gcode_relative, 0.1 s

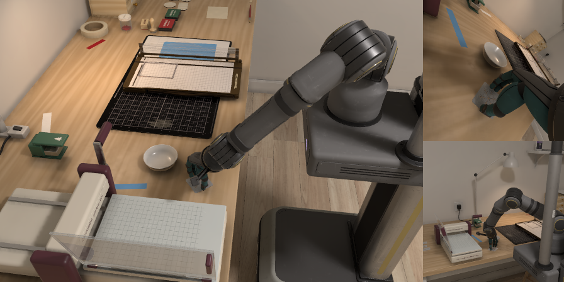R 445 181 12, 1 1 -100, 62 -78 0, 41, tips 13 14 104, 18 66 105, 3 68 105. Camera 326 838 770, 9 -73 -68, -99 -13 0

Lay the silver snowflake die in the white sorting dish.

G91 G1 X1.6 Y0.0 Z9.2 A0.0 B0.0 C0.0 S25.4
